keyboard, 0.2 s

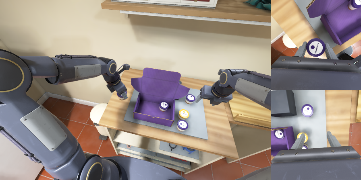R 360 508 366, 6 97 25, 97 0 -24, 70. L -74 523 434, 21 96 16, 59 1 -81, 56. Base. Camera 662, 0 75 66, 100 0 0

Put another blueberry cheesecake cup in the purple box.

R> d19 f3 w42 L> d34 f2 s9 q12 x3
